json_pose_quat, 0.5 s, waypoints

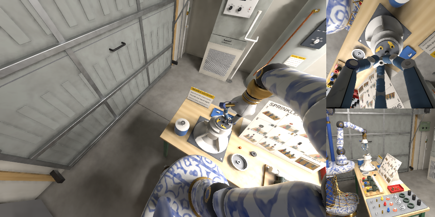R 394 59 1022, 0 0 -100, 99 12 0, 10, tips 0 -12 147, 12 7 146, -12 7 146. Base. Camera 0 190 1483, 48 31 -82, 54 -84 0
{"arm": {"position": [0.394, 0.059, 1.022], "rotation": [0.001, 0.665, 0.747, -0.001], "gripper": 0.010, "thumb": [0.000, -0.012, 0.147], "index": [0.012, 0.007, 0.146], "middle": [-0.012, 0.007, 0.146]}, "base": [0.000, 0.000, 0.000]}

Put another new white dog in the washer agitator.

{"arm": {"position": [0.393, 0.059, 0.973], "rotation": [0.001, 0.655, 0.756, -0.001], "gripper": 0.000, "thumb": [0.000, -0.008, 0.144], "index": [0.007, 0.003, 0.143], "middle": [-0.005, 0.003, 0.143]}}
